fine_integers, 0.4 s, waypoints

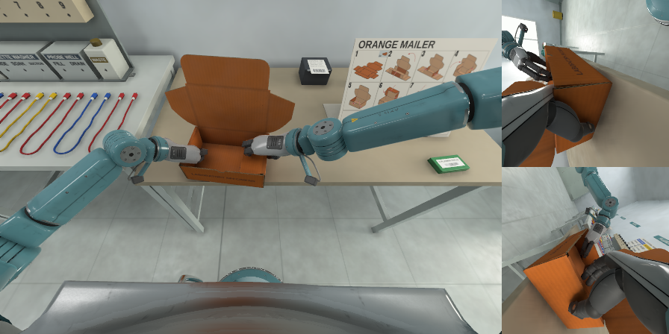R 490 -20 64, 44 16 -88, 8 97 22, 45, tips 15 14 124, 21 76 125, 4 73 125. L 522 193 22, 67 4 -74, 5 99 10, 3, tips 13 -38 123, 19 -56 123, 4 -56 125. Base. Head 1 57. Camera 156 0 501, 55 1 -84, 2 -100 0
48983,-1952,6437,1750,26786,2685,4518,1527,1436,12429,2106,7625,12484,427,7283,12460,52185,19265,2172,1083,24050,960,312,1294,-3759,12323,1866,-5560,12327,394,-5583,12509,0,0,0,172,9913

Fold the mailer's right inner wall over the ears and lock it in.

49319,-2301,5713,1653,26466,1369,2336,1532,2046,12410,2106,6926,12484,428,6873,12455,52077,19377,711,1084,23731,973,0,1956,-7319,10377,1987,-3710,11445,490,-4262,11827,32,0,1,175,9912
